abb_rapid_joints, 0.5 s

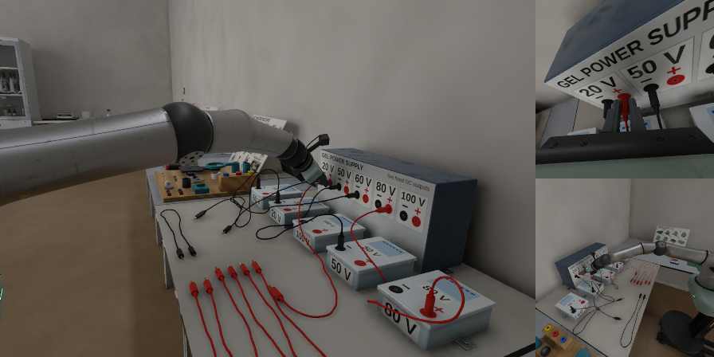R joints 4 78 54 42 86 -30 80, 922 181 125, 82 11 -57, -18 -89 -43, 13. Torso joints 501. Base. Camera 236 -508 375, 55 80 -25, 83 -56 3
MoveAbsJ [3.7,77.8,54.1,41.9,85.9,-29.7,80.5], vmax, fine, tool0;
g_MoveTo 12.6;
Set_torso [501.2];
Set_base [0.0,0.0,0.0];

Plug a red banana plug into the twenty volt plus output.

MoveAbsJ [3.5,77.1,52.4,43.0,83.3,-29.1,84.4], vmax, fine, tool0;
g_MoveTo 0.0;
Set_base [0.2,0.0,0.0];
